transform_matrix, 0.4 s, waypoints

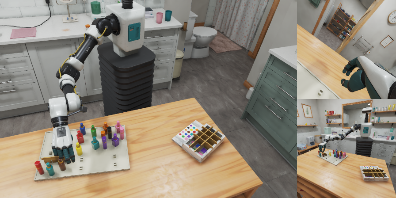R 543 -620 133, 29 -8 -95, 91 -27 30, 15, tips 15 32 124, 24 62 125, 7 62 125, -10 40 66, -21 40 59. Base. Camera 1142 -706 923, -60 47 -64, 58 81 6
matrix: 0.282 0.914 0.293 0.543 0.959 -0.269 -0.083 -0.620 0.003 0.305 -0.952 0.133; gripper: 0.015; thumb: 0.015 0.032 0.124; index: 0.024 0.062 0.125; middle: 0.007 0.062 0.125; ring: -0.010 0.040 0.066; little: -0.021 0.040 0.059
base: 0.000 0.000 0.000

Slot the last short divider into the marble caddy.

matrix: 0.283 0.914 0.291 0.543 0.959 -0.270 -0.084 -0.621 0.001 0.303 -0.953 0.132
base: -0.016 -0.002 -0.138
